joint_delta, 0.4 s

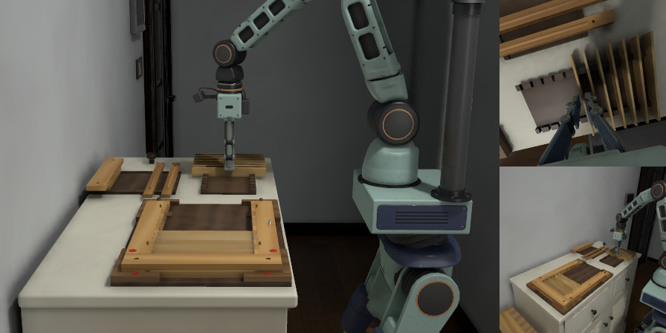R joints -1 15 -24 116 8 50 -27, 417 -138 36, 0 0 -100, 0 -100 0, 13. Torso joints 409. Base. Camera 389 1626 480, -1 -97 -25, -100 1 1

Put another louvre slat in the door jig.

R502505501503503493498500 B500500500
